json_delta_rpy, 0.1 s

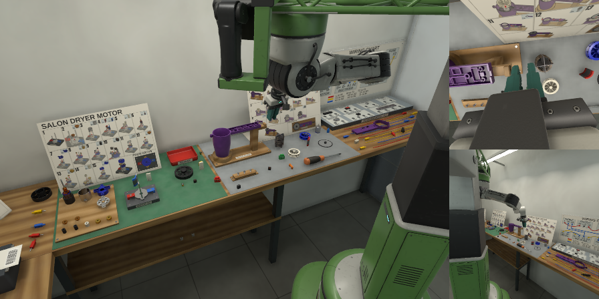R 427 -461 170, 20 -21 -96, -74 -68 0, 14. Base. Camera 290 762 793, 24 -80 -55, -96 -27 -3

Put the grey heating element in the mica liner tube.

{"arm": {"position": {"x": -10.1, "y": -8.0, "z": -13.4}, "rotation": {"roll": -0.9, "pitch": -0.9, "yaw": 0.2}}}
